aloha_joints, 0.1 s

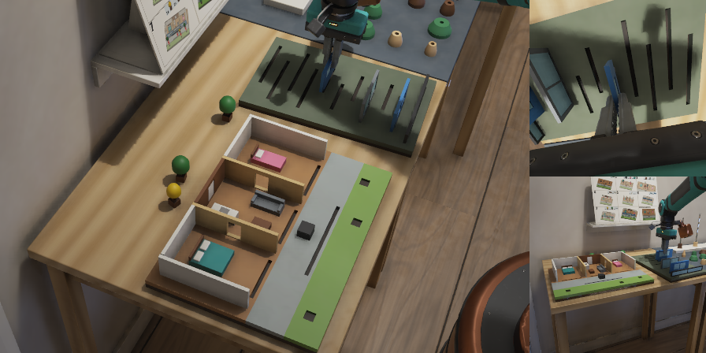R joints 35 11 100 0 69 71, 626 -389 833, 0 0 -100, 96 -27 0, 5. Camera 702 810 1830, 2 -66 -75, -99 -9 5
[0.603, 0.188, 1.751, 0.000, 1.200, 1.239, 0.05]

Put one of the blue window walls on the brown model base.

[0.594, 0.169, 1.715, 0.000, 1.256, 1.248, 0.00]
